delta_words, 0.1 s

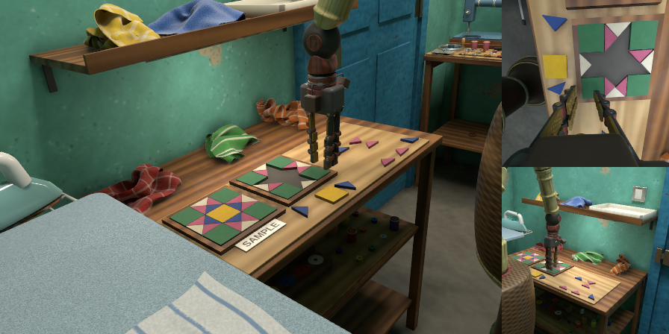R 136 445 964, -1 100 0, -71 -1 70, 35. Camera 1273, -4 43 90, 100 9 0

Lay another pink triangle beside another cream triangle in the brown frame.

R right 52 away 18 tipright 1
